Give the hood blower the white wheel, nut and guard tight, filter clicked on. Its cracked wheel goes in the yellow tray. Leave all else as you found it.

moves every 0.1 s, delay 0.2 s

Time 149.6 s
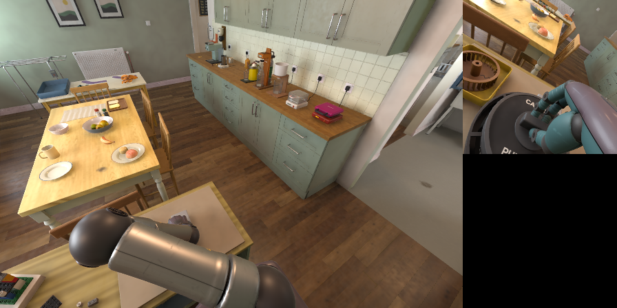C541 R435710350479598507452484586010t514533624i524558625m503558623r490543556l478542551e440588289

R501506499e498506498
R501500499e500500497
R501499500e500499498
Re500500499
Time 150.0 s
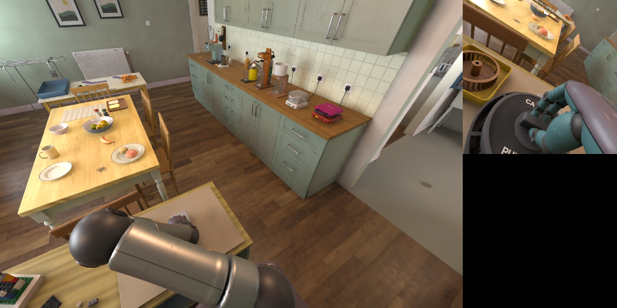C541 R435710350480598507452484586010t515534624i524558624m503558624r490543556l478542551e440588289

hold
hold
hold
R501498499
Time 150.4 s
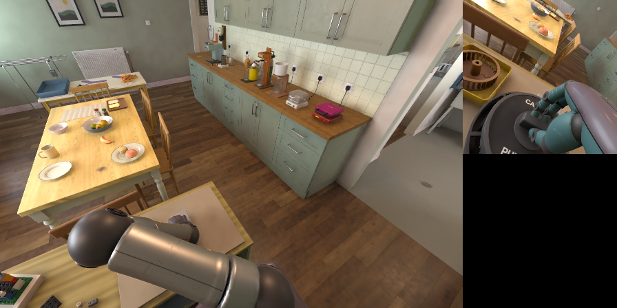C541 R436709350480598507452484586010t515533624i524558624m503558624r490543556l478542551e441587288

R501497499
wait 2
Rt503528488i497488495m502488494
Rt501510497i499496498m501496498
Rt500499500i500501500m499501500
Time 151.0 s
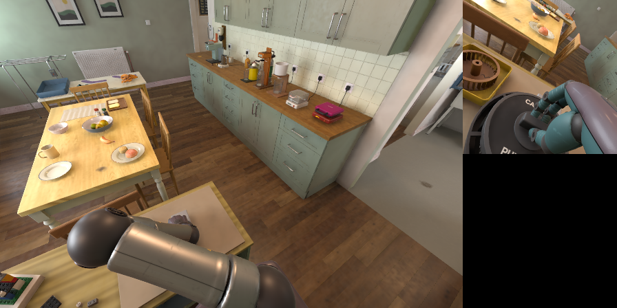C541 R436709350480598507452484586010t515533624i524559625m503558624r490543556l478542551e441587287

Rt500497500i501503500m499503500
R501498500t500495500i501505500m499505500
Rt501483499i501518500m500518500r500498504l500499504
Rt501475500i500525501m501526501r500499504l500499503
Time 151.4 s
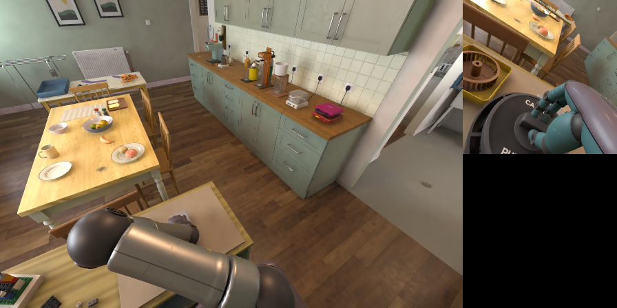C541 R435709350480598507452484586016t514530624i524561625m503561624r490543556l478542551e441586287

Rt500480500m502521501r500498507l501498506
Ri499510500m503511500l500500503
Rt500497500r500500504l500500503
Rr500500502l500500502
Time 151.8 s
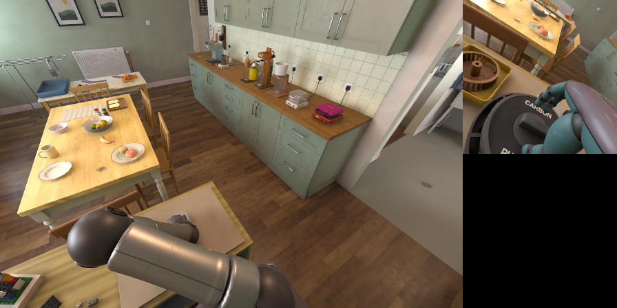C541 R435708350480598507452484586063t515508624i524586626m504585626r490541561l478540555e441586288

Rr500500502
hold
R501498499r500500502l501500501
R501496499
R502486499
R502475500l500499501
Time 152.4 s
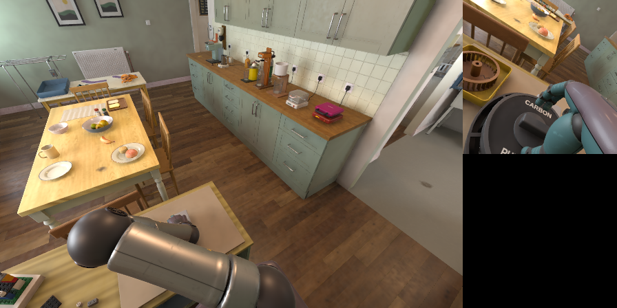C541 R436708350480598507452484586065t515506624i524586625m506587625r490541565l478540558e441586288

R504463499e518463492
R506456496e524456488
R513453489e529453485
R519455482e533453482
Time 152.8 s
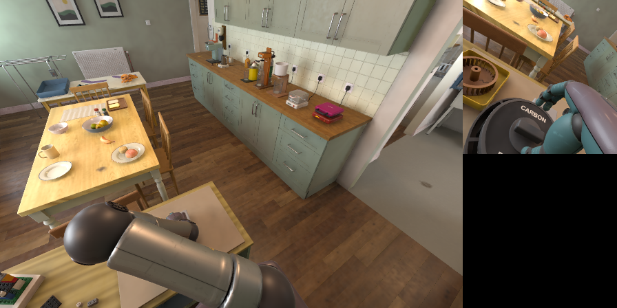C541 R436701350480598507451484586065t515506624i524586625m506587625r490541566l479539559e445579286

R528462475e533459480
R533469471e531466480
R530478473e525474484
R523485479e518482488
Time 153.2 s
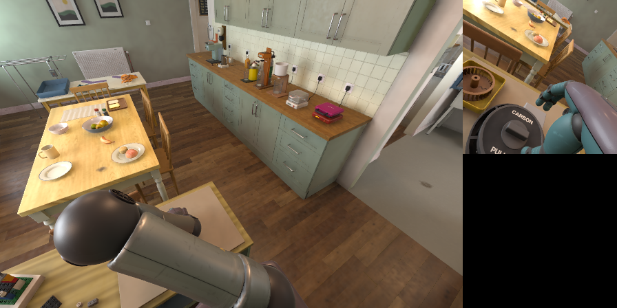C541 R441686344480598507452484586065t515506624i524586625m506587625r490541566l479539560e456562280

R513492489e510490494
R506497495499500500500e505496497
hold
hold
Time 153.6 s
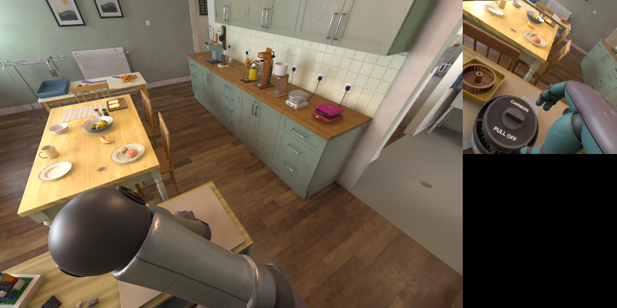C541 R449679337480598507452484586065t515506624i524586625m506587625r490541566l479539560e463555275

hold
hold
hold
hold
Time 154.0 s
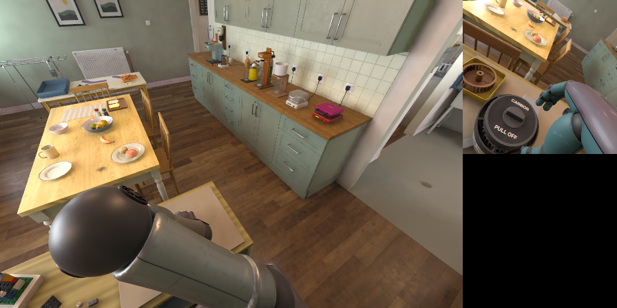C541 R450679336480598506452485586065t515506624i524586625m506587625r490541566l479539560e463555275

hold
R502499500
hold
hold
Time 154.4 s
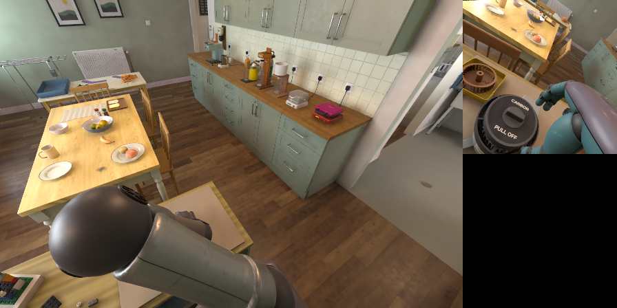C541 R450679336480598506452485586065t515506624i524586625m506587625r490541566l479539560e463555275

hold
hold
hold
hold
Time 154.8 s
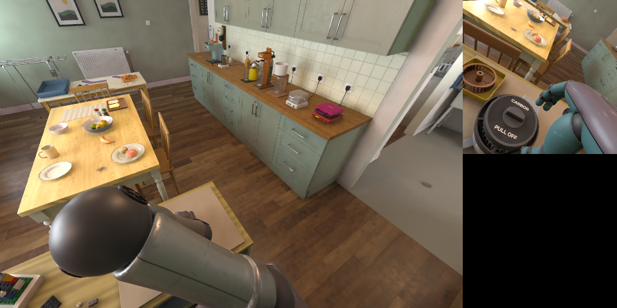C541 R450679336480598506452485586065t515506624i524586625m506587625r490541566l479539560e463555275

done
